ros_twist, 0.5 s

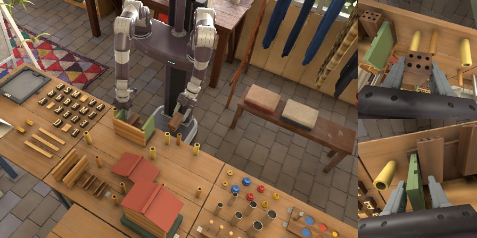R 468 -44 104, 13 1 -99, -2 100 0, 44. L 362 251 174, 59 -9 -80, 1 99 -11, 48. Base. Camera 1193 628 1352, -55 -25 -80, -49 87 6

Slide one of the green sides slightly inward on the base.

right_twist: {linear: {x: 0.002, y: 0.000, z: 0.053}, angular: {x: 0.00, y: 0.00, z: 0.00}}
right_gripper: {position: 0.044}
left_twist: {linear: {x: 0.000, y: 0.000, z: 0.000}, angular: {x: 0.00, y: 0.00, z: 0.00}}
left_gripper: {position: 0.039}
cmd_vel: {linear: {x: 0.000, y: 0.000}, angular: {z: 0.000}}
